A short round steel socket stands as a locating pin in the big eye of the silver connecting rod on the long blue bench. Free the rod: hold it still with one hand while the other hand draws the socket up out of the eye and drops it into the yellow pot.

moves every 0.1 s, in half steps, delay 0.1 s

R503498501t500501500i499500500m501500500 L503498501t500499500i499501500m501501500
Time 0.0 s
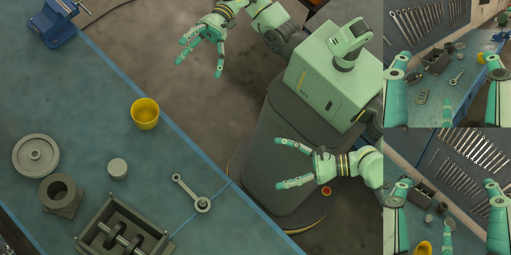C567 R510851453449507414415486550142t500418647i571541647m429541647e525871567 L572876379404529501491469595142t500582647i571459647m429459647e667895334

R498506505502496499500t500509500i492496500m508496500 L501498502499500498500t500491500i492505500m508505500
R488520513503492496500t500512500i490494500m510494500 L495498503496498497500t500488500i490506500m510506500
R476544523505484493500t500511500i491494500m509494500 L488498506494498492500t500489500i490505500m510505500
R464572531508474489500t500507499i491495499m509495499 L478500509489498488500t500492500i490505500m510505500
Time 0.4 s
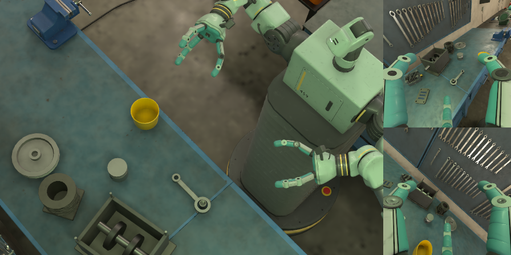C567 R508854454452509413413486547124t500430647i561535647m439535647e523878568 L572876379405531500490470595124t500570647i561465647m439465647e666894334

R459598530512468487500t500506500i491495500m509495500 L471502513485496483500t500494500i490505500m510505500
R462616522512464487500t500505500i491495500m509495500 L463506516483496480500t500495500i491506500m509506500
R468624507513464491500t500506500i490494500m510494500 L461512520479494477500t500495500i491506500m509506500
R478628493514466493500t500507500i490494500m510494500 L460518523478494473500t500493500i490506500m510506500
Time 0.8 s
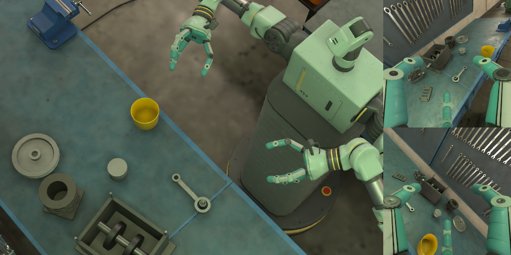C567 R502872458470518406405491529102t500437647i550529647m450529647e516910563 L565878381409541495485480597102t500563647i549472647m451472647e656886334

R485628474515468495500t500508500i490494500m510494500 L463528528475494472500t500492500i490506500m510506500
R490626458516470496500t500508500i490494500m510494500 L465536533474496471500t500491500i490506500m510506500
R493622441517472498500t500508500i490494500m510494500 L468544539475496472500t500492500i490506500m510506500
R494618431516472501500t500508500i490494500m510494500 L469550540478496473500t500492500i489506500m511506500
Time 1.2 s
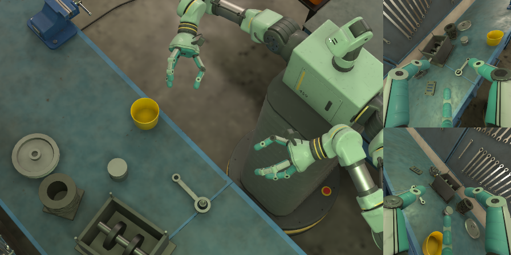C567 R499893452488526404401492510076t500448647i537522647m463522647e518924559 L559884386417553486481497598076t500552647i537479647m463479647e643874338

R493606420517476503500t500509500i489494500m511494500e474500466 L472556541478498475500t500492500i489506500m511506500
R496590412518478504500t500512500i490494500m510494500e458506438 L476558541482498478500t500489500i489506500m511506500
R495570406521480505500t500512500i495497500m505497500e444502416 L481560541484500481500t500488500i489506500m511506500
R497550405525484505500t500512500i496498500m504498500e436494400 L484560539485500483500t500487500i489506500m511507500
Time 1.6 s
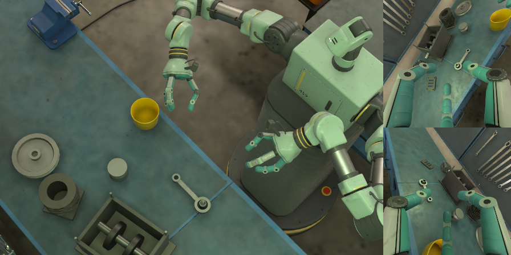C567 R498910438500536407401490496050t500461647i526515647m474515647e512925552 L554894393425562478480510597048t500539647i524486647m476486647e630867344

R496532408528486506500t500507500i497498499m503498499 L484562539486500485500t500487499i489507499m511507499
R498524407533488508500t500501500i499499500m501499500 L483568542486502485500t500487499i494503499m506503499
R500522402539486510500t500503499i497498499m503498499 L481576547487502487500t500487500i495503500m505502500
R503524395542486512500t500513495i484491493m516491493 L477586552487504487500t500488500
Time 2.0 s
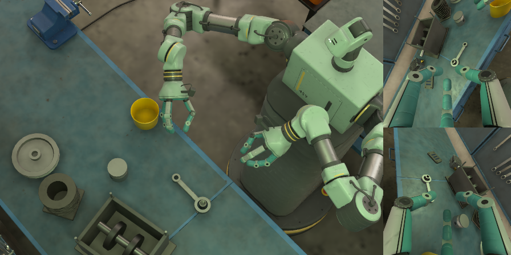C567 R497917423506551414402488486042t500467647i524514647m476514647e502923532 L551905399430566473482520596022t500523646i515491647m485491647e618866350

R507526394543486514500t500505500i500501500m500501500 L473592552487504487500t500496499i492505497m508505497e413502558
R511530394543488514500t500499502 L467596550487504488500t500501500i499501500m501501500e417496562
R515534396543488514500t500496502i508505503m492505503 L462596548487504491500t500496498i495503497m505503497e420494567
R524540401542488517500i504502501 L455596543487506493500t500487495i488507492m512507492e426504567
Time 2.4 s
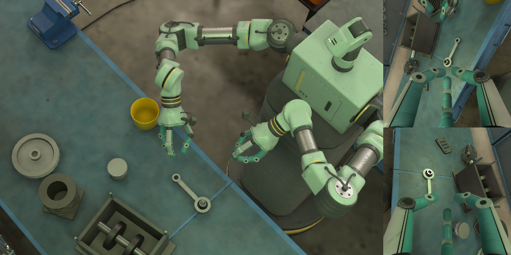C567 R498923406508571430404486475038t500472647i523514646m477514646e496915508 L545921407434569469485528595012t500518646i510494646m490494646e603865360

R530542404542488517500 L447596538488506495500t500482492i481511487m519511487e429510567
R541546408542488517500 L436592528491508496500t500504502i505497503m495497503e439518560
R550546412542488517500 L427586519493508499500t500506504i507494505m493495505e446522552
R561550422541488519500 L413578506494508501500i507495504m493495504e454540537
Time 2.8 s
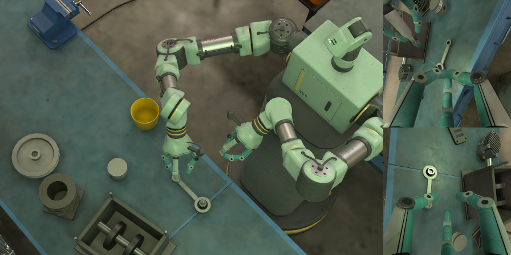C567 R503931391506586450408485464039t500472646i524514646m476514646e496907485 L534937413435569467490535593007t500514645i509495645m491495645e592867372

R570550431541488519500 L405568494495508503500
R577546443539490519500 L396554481496510504500
R579542458534490519500 L388540469494510505500
R571532471528492515500 L390526459495510507500
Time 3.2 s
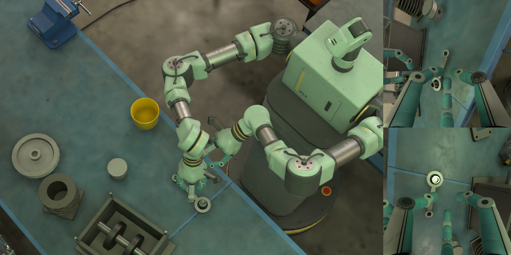C567 R514940381499595470412485455040t500472646i524514646m476514646e502901466 L517947410433567468494537593014t500515647i513493647m487493647e587875375

R556522483520494512500 L394512455496510509500
R536512491513498507500 L413504457497508508500
L435498464499506507500
L459496476
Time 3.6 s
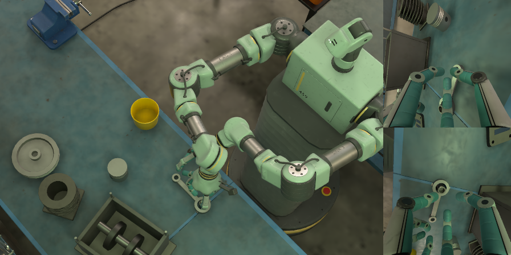C567 R521943379494598479414485451040t500472646i524514646m476514646e506898458 L502949404429564470496539592014t500515647i513493647m487493647e585882374

hold
hold
hold
hold
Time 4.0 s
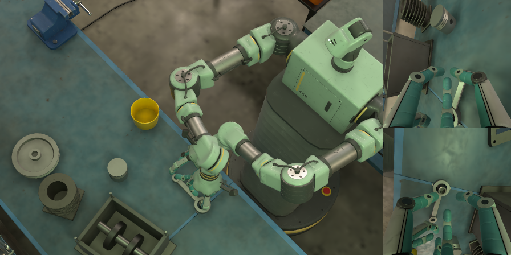C567 R521943379494598479414485451040t500472646i524514646m476514646e506898458 L499949402428563471496539592014t500515647i513493647m487493647e586883373

hold
hold
R505496502 L505494502
R507496501
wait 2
L504496500
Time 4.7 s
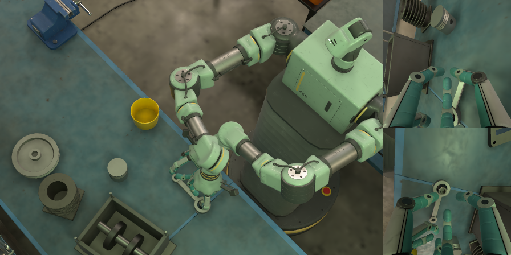C567 R522943379494598479414485451040t500472646i524514646m476514646e506898458 L499949402428563471497539592014t500515647i513493647m487493647e586883373

hold
hold
R503510501501496502500 L503508501500502500500
R501524502501494502500t500503499i496497498m504497498 L501520502
R501538502501494502500t500502500i498499500m501499500e502536499 L501532502
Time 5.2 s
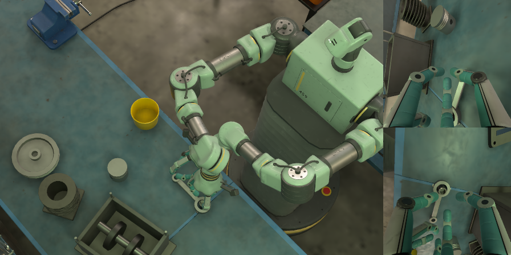C567 R522945379494598479415485450038t500472646i523514646m477514646e506899458 L499950402428563471497539592014t500515647i513493647m487493647e586884373

R500544500500494500500t500503500i496497499m504497499 L501536502502502499500
R503548501498494501500t500507498i491495497m510494497 L503536501501502497500
R503546501499494503500t500501500i499499500m501499500 L503534501
R503542501t500498501i504502502m496502502 L504528500
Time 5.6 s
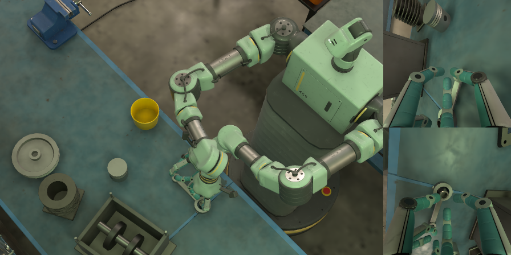C567 R522952379495598479417484447024t500478645i517510644m484509644e506905458 L499956402428564472498538592014t500515647i513493647m487493647e585888373

R503538501 L503524501
R503532501500498500500i503502501 L504520500
R503528501t500503500i497498500m503498500 L503516501
R503520501t500505500i496498500m505498500
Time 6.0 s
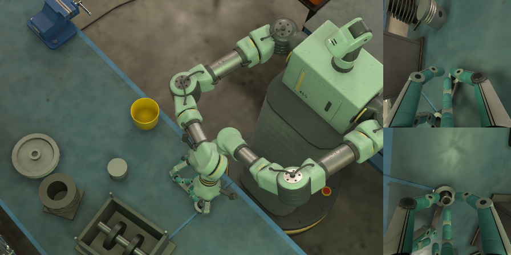C567 R522959379494598479417484446033t500475646i522512646m479512647e506908459 L499960402428564472499538592014t500515647i513493647m487493647e585891373

R503512501i496498500m505498500 L503506501
Rt500504500i496498500m504498500
R503502501t500504500i496498500m504497500 L504504498
Rt500504500i496498500m505497500 Lt500502501
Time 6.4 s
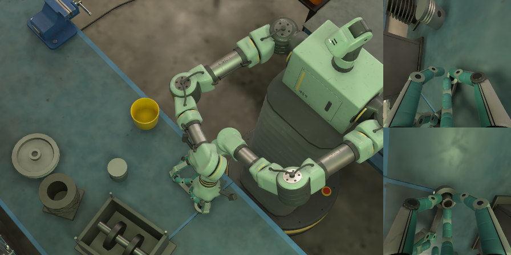C567 R522960379494598479417484446022t500481646i517510647m484510647e506910459 L499961403428564472499538592012t500513646i513493647m488492647e584892373

Rt500502500i500500499m500500499 Lt500503501
Rt500504498i493496497m507496496
Rt500509496i487493493m513492493
Rt500512494i483490491m517490491 Lt500504501
hold
R502494499 Lt500504502m498501500
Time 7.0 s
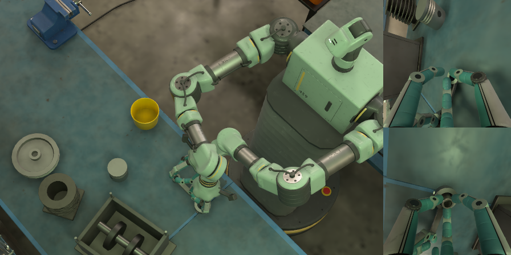C567 R522961379495598479417484446019t500483646i516509646m485508646e506910459 L499961403428564472499538592013t500514646i513493647m488492647e584892373

R502486499 Lt500504502
R502474499m516492491
R503460501
R503444501 Lt500505503
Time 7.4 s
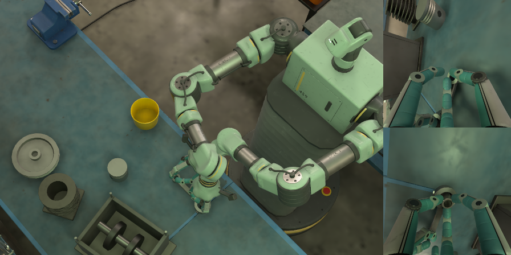C567 R522959379495598479417484446018t500483646i516509646m486508646e506908459 L499961403428564472499538592013t500514646i513493647m487493646e584892373

R498430501501502502500 Lm498500501
R489418501502502504500e501446493
R473408500503502505500e502442495
R453406504501502506500 Lt500506502
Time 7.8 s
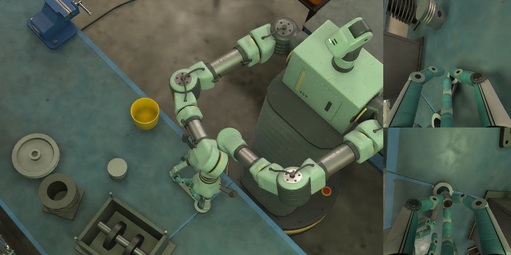C567 R520948379493598479417483447018t500483646i516509646m486508646e506899458 L499960403428564472499538592013t500514647i513493647m487493646e585892373

R429408511502504508500
R412422522502504508500
R401436534504504507500
R396452548504504507500
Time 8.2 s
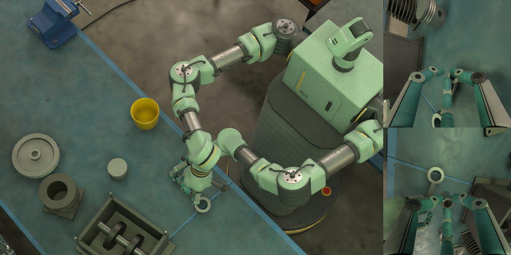C567 R509934381489597481417480448018t500483646i516509646m486508646e504889461 L499960402428564472498538592014t500515646i513493647m487493647e584892373

R396464560502504508500 Lm499499500
R402476572502504508500
R410486584502502508500e473500570
R420494594502502508500
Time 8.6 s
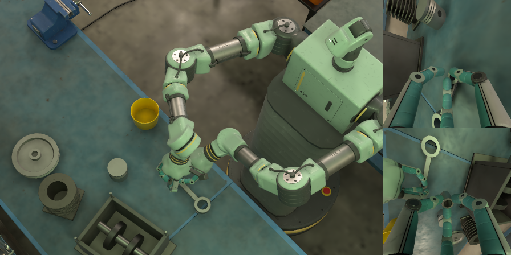C567 R490928393484597482417477449018t500483646i516509646m486508646e500885472 L499960403428564472499538592014t500514646i513493647m487492646e584892373

R428500601502504508500 Lt500506503m499500501
R436504609504504507500 Lt500507503
R447508612505504509500
R456514616504504507500
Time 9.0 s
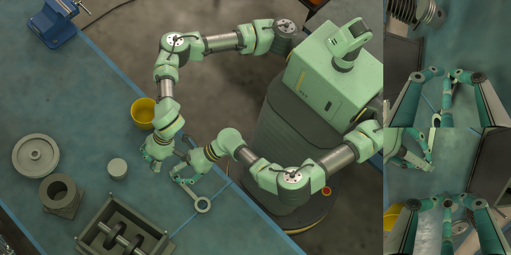C567 R479929408480597483417475450018t500483646i516509646m486508646e496886488 L499960403428564472498538592013t500514646i513493647m487492647e585892373

R464518619504504507500
R469520621502504508500
R476522622504502507500 Lt500507503
R483524621504502507500
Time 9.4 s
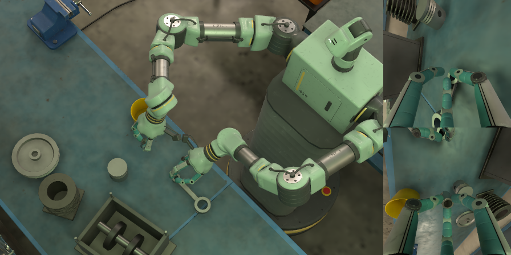C567 R472932427475596485417471452018t500483646i516509646m486508646e494888507 L499960403428564472498538592014t500514646i513493647m487492647e585892373

R487528621504502507500i483492491m515492492e510528609 Lt500508503
R492528616504504507500
R494528608
R499524590503504505500
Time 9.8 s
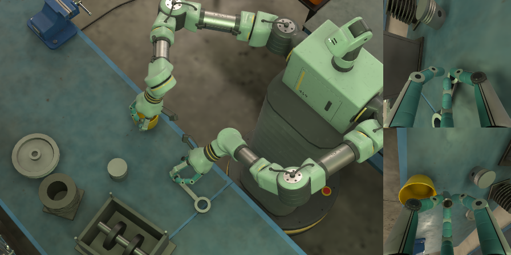C567 R469937447471595487418469452018t500483646i516509646m486508646e496892525 L499960403428564472498538592014t500514647i513493647m487492647e585892373

R501518569
R502512544
R503504523 Lm500501500
hold
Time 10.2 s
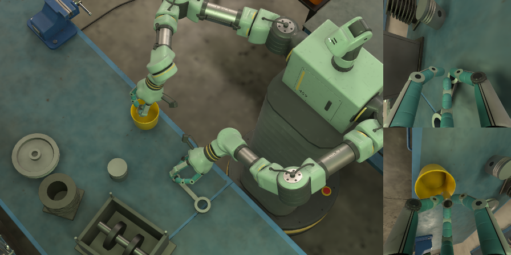C567 R469940458469594488418467453018t500483646i516509646m485508646e499894534 L499960403428564472498539592014t500515647i513493647m487492647e585892373

Lt500509503
hold
hold
R504510498
R503524496
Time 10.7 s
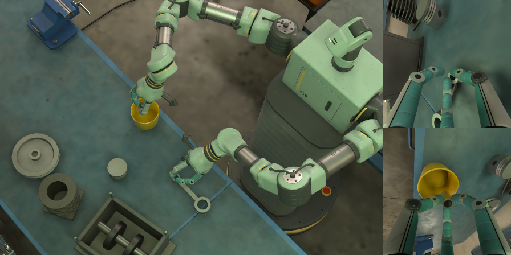C567 R469941459469595488418468453018t500483646i516509646m485508646e499894534 L499960402428564472498538592014t500515647i513493647m487493647e585892373

R505538497 Lm500499500
R504544498t500509496i487494494m512495495
R504536498t500503498i496498498m504498498
R502528499t500499500i501500500m499500500
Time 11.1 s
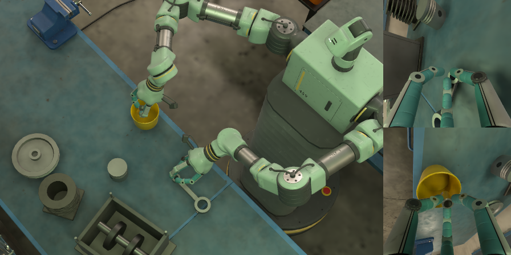C567 R469947458469595489418468453019t500483646i516509646m485509647e499897534 L499960402428564472498538592014t500515646i513493647m487492647e585892373

Rt500498500i502501500m498501500
Rt500497500i502501500m498501500
Rt500496500i503502500m497502500
R504498500t500495500i504502500m495503500
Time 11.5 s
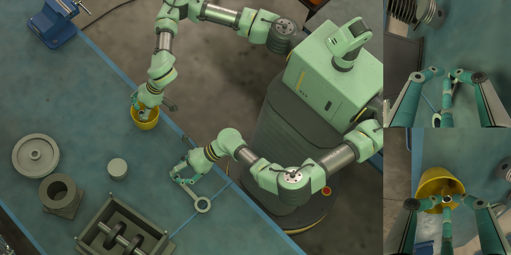C567 R469950458469595489418468453024t500480646i518510646m483510647e499898534 L499960402428564472498538592014t500515646i513493647m487492647e585892373

Ri503502500
Rt500497500
hold
hold
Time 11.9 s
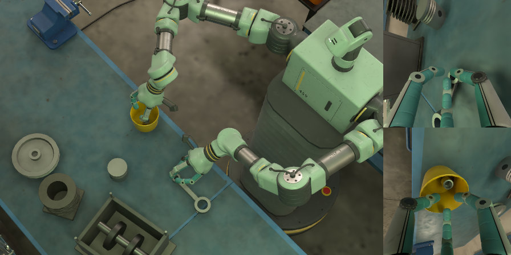C567 R469950458469594488418468453033t500475646i522512646m479512647e499898534 L499960402428564472498538592014t500515646i513493647m487492647e585892373

R503490501 L504494500t500508503
R503482501 L504478500t500510502i502499500m498499500
R503470501 L508454498
R507460501t500498500i502501500m498501500 L513430495t500503500i503498500m497498500
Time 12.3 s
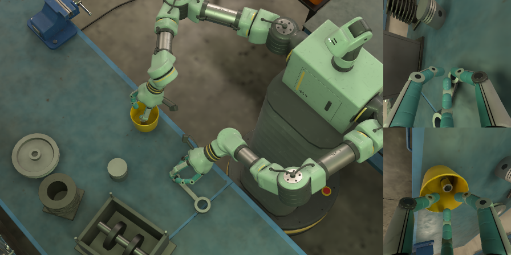C567 R469949458469595488418468453034t500475646i522512647m478512647e499897534 L499959402428564472499538592020t500522648i514492647m486492647e585890373

R510454502 L522418491t500497499i503498500m497498500
R515452504t500496500i504503500m496503500 L530416489t500498498i504497500m496498500
R518454504501498502500 L538422483t500501499i505497500m496498500
R519456506t500496501i504502500m496502500 L547428478t500501499i503498500
